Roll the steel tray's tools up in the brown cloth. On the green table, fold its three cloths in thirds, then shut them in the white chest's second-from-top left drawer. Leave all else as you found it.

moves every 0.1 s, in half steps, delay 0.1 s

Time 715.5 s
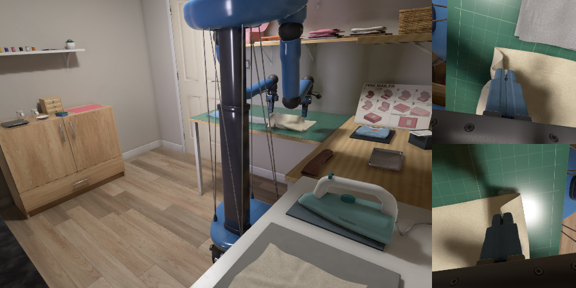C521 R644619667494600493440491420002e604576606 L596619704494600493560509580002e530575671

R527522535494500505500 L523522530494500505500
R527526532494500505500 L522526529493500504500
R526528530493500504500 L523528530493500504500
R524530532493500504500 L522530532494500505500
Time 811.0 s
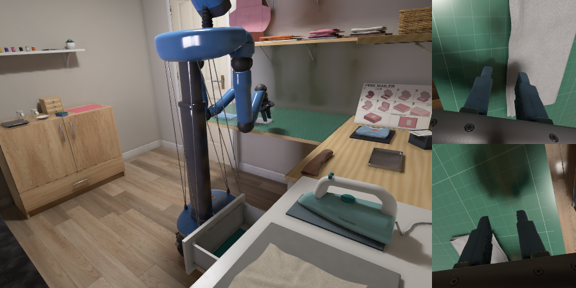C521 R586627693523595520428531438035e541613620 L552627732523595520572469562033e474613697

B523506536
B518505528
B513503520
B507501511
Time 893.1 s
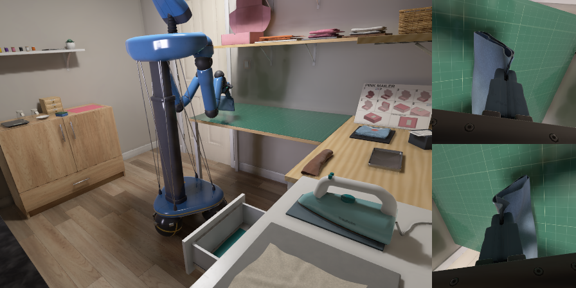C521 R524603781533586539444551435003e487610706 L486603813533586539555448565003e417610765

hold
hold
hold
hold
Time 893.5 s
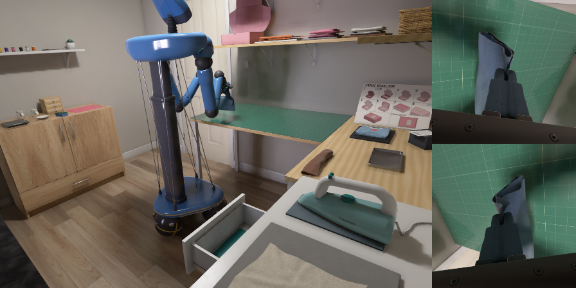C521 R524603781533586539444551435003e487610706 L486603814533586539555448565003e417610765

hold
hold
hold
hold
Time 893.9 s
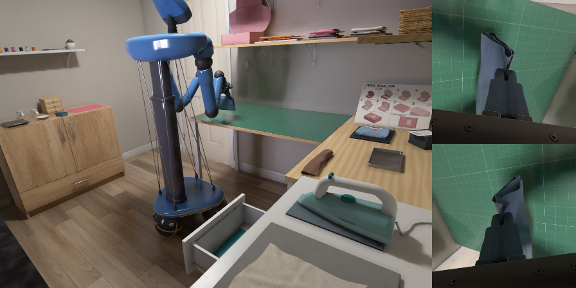C521 R524603781533586539444551435003e487610706 L486603814533586539555448565003e417610765

hold
hold
hold
hold
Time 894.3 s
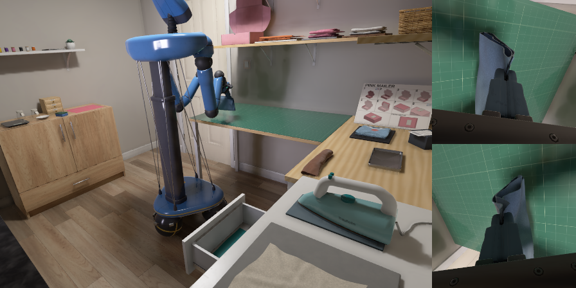C521 R524603781533586539444551435003e487610706 L486603814533586539555448565003e417610765

hold
hold
hold
hold
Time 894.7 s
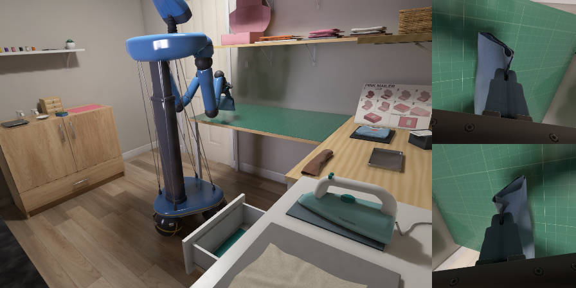C521 R524603781533586539444551435003e487610706 L486603814533586539555448565003e417610765

hold
hold
hold
hold
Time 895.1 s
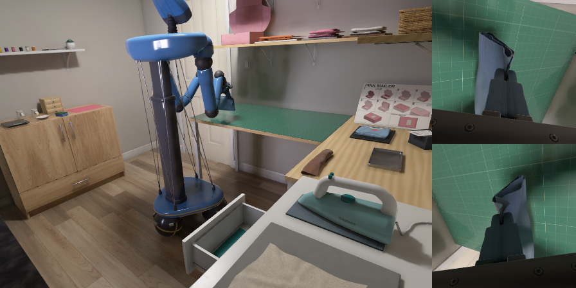C521 R524603781533586539444551435003e487610706 L486603814533586539555448565003e417610765

hold
B498498496
B494493487
B490486477
B485480467
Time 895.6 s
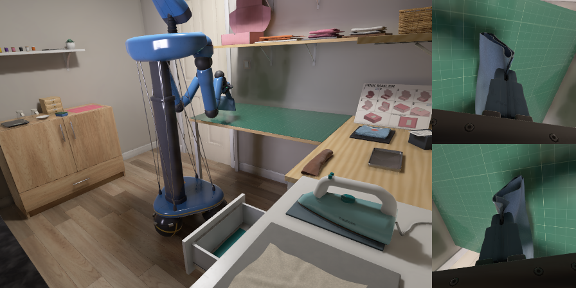C521 R526603778534586538443551436003e487610704 L488603812534586538557449565003e418610764

B480474457
B475470449
B473467443
B470465437
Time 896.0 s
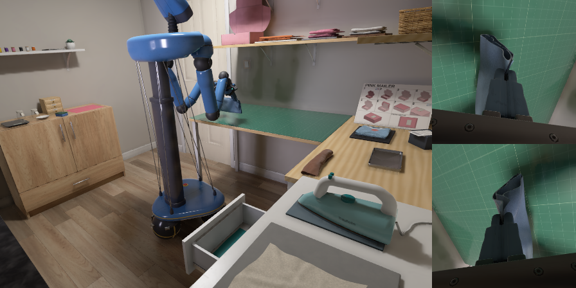C521 R537603751538586534435551443003e489610683 L503603789539586534564449557003e428610751

B468462433
B467461431
B467461430
B467461430
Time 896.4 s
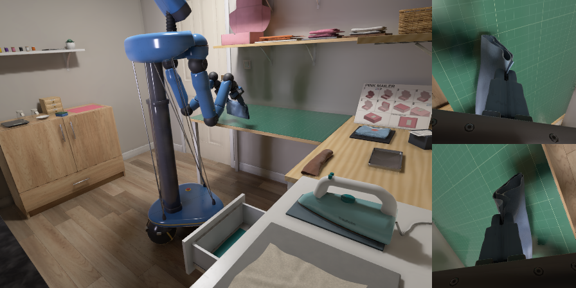C521 R547603707544586526425551457003e486610649 L521603751545586526574448543003e440610728

L497498501 B468462434
B471465438
B473468444
B477472451
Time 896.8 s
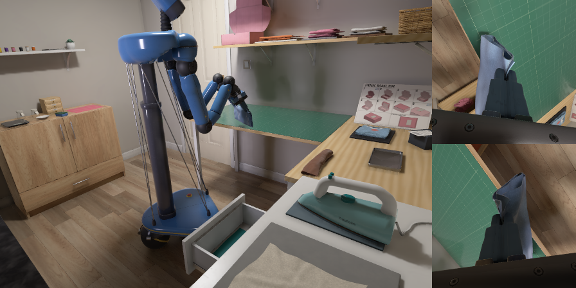C521 R547603660549586516418551474003e476610616 L531603708549586516581448526003e447610703

B481476459
B486482467
B490487477
B495493488
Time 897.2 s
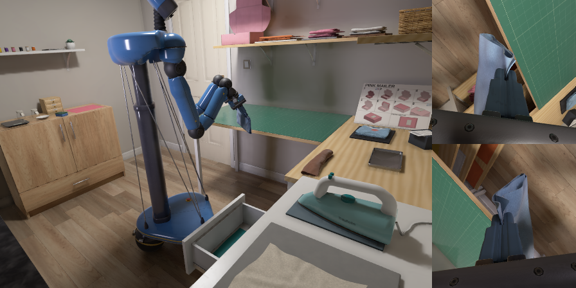C521 R541602628551586509415551486003e465610594 L533602678551586509584448515003e449610685

B500497495
B503495491
B506488481
B509479469
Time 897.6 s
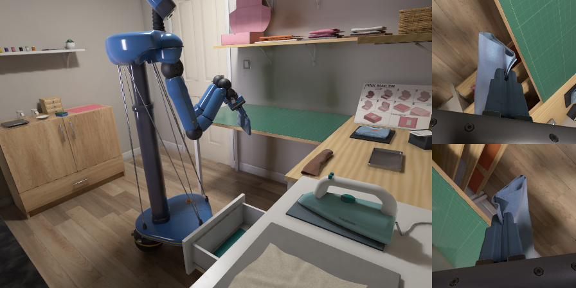C521 R542602624551586507415551488003e465610590 L534603674551586507585448512003e452610681

B511472459
B513467450
B514462443
B516458437
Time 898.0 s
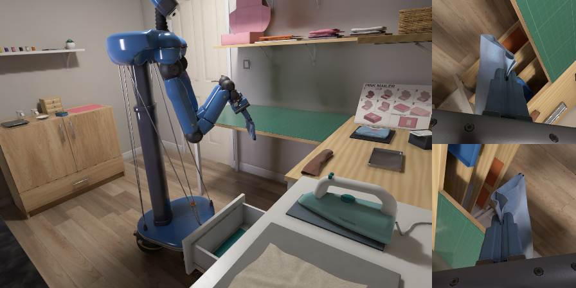C521 R546603599551586501414551498003e465610577 L544603650552586501586448503003e462610668

B517455431
B518453426
B518451423
B519449422
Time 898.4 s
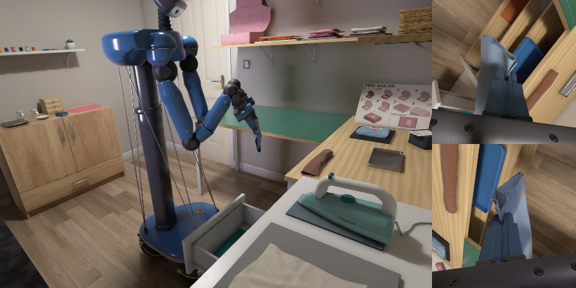C521 R545603548550586489416551518003e460610541 L556603598550586489584448482003e482610630

B519449423
B518451424
B517453427
B517456431
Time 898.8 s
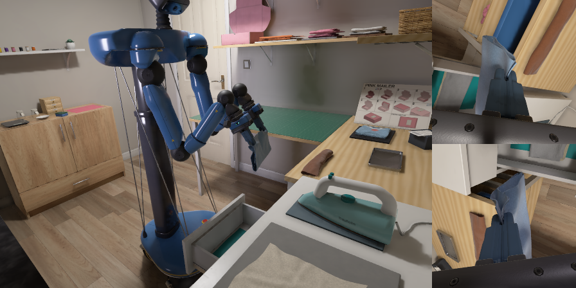C521 R535603504547586479422551535003e452610519 L555603551547586479578448465003e489610603

B516460437
B514465445
B512469453
B510476462
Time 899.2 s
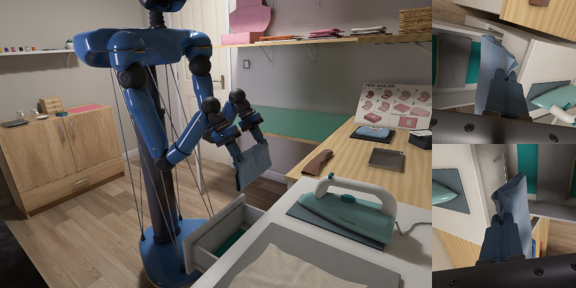C521 R516603467542586471430551550003e439610498 L546603508542586470570448450003e491610573

B508482472
B505489482
hold
hold
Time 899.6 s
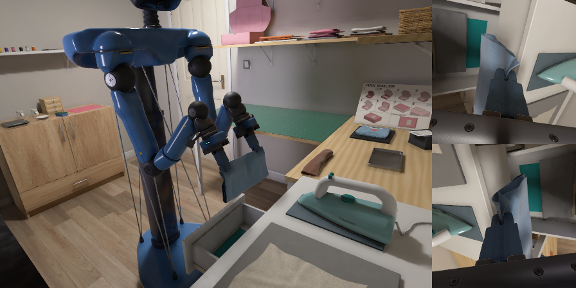C521 R505603450539586467435551556003e431610488 L538603489539586467565448444003e490610558

hold
hold
hold
hold
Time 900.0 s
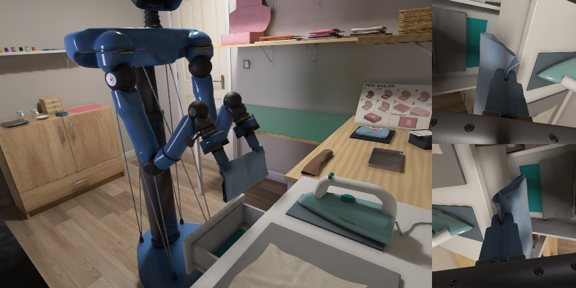C521 R506602451539586466435551556003e431610489 L538603490539586466565448444003e490610558

hold
hold
hold
R509534495 L509534495
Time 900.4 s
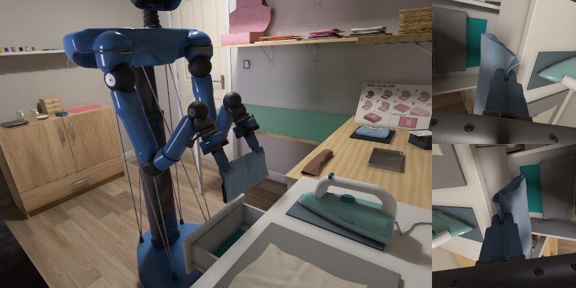C521 R505603451539586467435551556003e431610488 L538603489539586466565448444003e490610558

R519572486 L518570484
R521586482 L523586483
R521584482 L523584483
R521584485 L521584485
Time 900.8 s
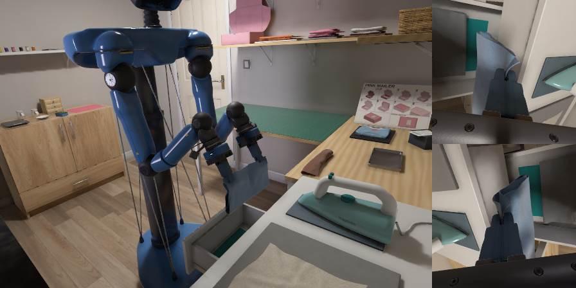C521 R509615448539586467435551556003e425612490 L541615487539586467565449444003e488612563

R521584485 L521584485
R521584485 L521582485
R521584485 L521582485
R519582486 L521582485
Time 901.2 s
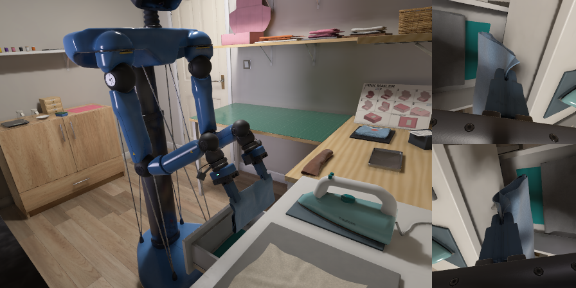C521 R514636444539586467435551556003e421612491 L547636483539586466565449444003e486612568

R517578486 L519578486
R514572488 L514570488
R509564492 L509564492502500499500
R506560495 L506560495503500500500
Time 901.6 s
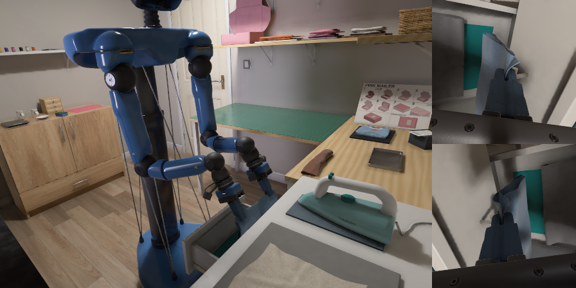C521 R518651442539586467435551556003e421612491 L550651480539586466565448444003e486612567

R505556496498500501500 L505556496
R505556496 L503556497
R505556496501500502500 L503556497
R505554496 L505554496502498499500
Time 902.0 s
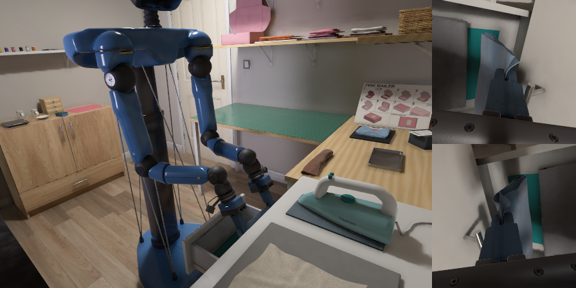C521 R519666440538586466435551556003e423612490 L552666479539586468565449444003e487612566

R503554497 L505554496
R502554499498500501500 L503552497501500502500
R500550500500502503500 L498550501
R494540505501502504500 L492542507504500502500
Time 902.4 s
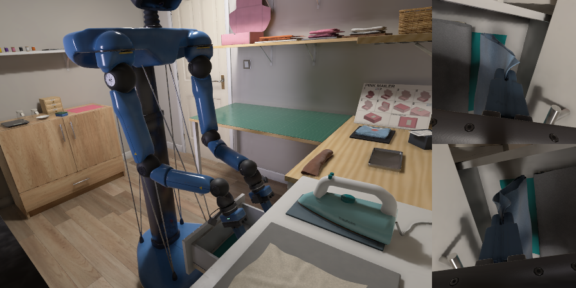C521 R520677440537586466434550556003e425612490 L552676478539587469566450444003e489612564

R488534510504502507500 L488534510508498503500
R482530516505502509500 L485528513507498505500
R480526517504500507500 L482526516507500505500
R480524517504500507500 L480524517508500506500
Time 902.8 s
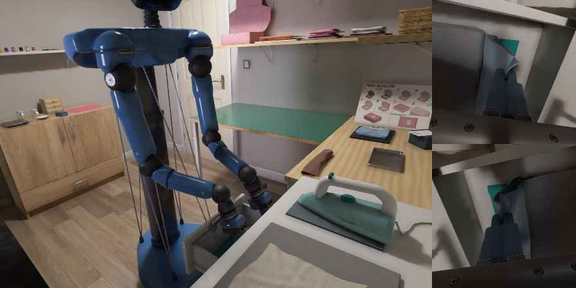C521 R517685442533589468433546558003e427611489 L550685480537589473568454442003e489611562

R482524516505502509500 L480524517508498506500
R482524516506502510500 L482524516508498506500
R483522514505500509500 L483522514508500506500
R483522514505500509500 L483522514509500508500
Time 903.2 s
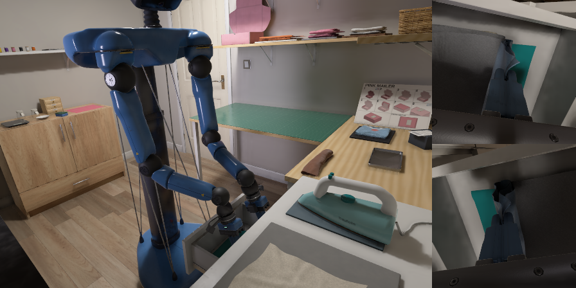C521 R513691446526592471430538560003e427611489 L546691484533592479570461440003e489611562

R483522514505500509500 L483522514509500508500
R483522514508500509500 L483522514507500508500
R483522514508500509500 L483522514507500508500
R485520513505502509500 L483522514508500506500
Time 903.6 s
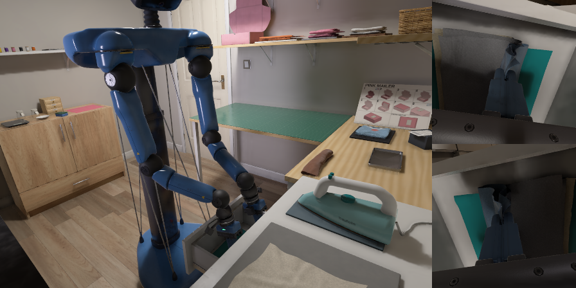C521 R509696449520595475427531562003e428611489 L542696487528595485572469438003e489611561

R485520513504502507500 L485520513508500506500
R491512508504500505500 L491512508
hold
hold
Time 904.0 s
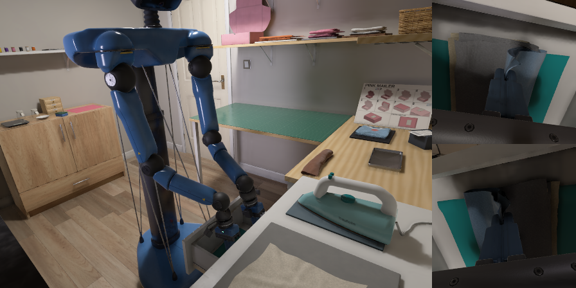C521 R507699451515596478427526563003e429611489 L539699489525596489573474437003e490611560

hold
R498500501
hold
R498500501 L501498502
hold
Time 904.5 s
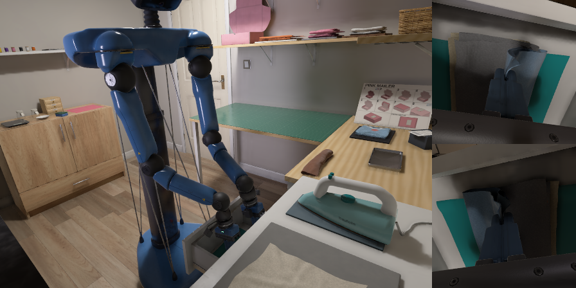C521 R507700451515596478427526563003e429611489 L539699489525596489573474437003e490611560

hold
hold
R492506507501500502500 L492508507503500503500
R486514512504500505500 L486516512504500505500
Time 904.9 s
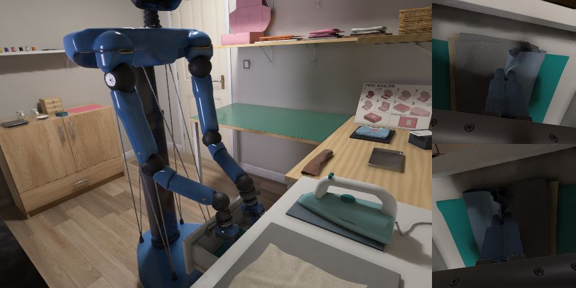C521 R506700451515596478427526563003e429611489 L539699490524596489573474437003e490611560

R483520514504500505500 L485518513504500505500
R485518513504500505500 L485518513504500505500
R485518513504500505500 L485518513504500505500
R485518513504500505500 L483518514504500505500
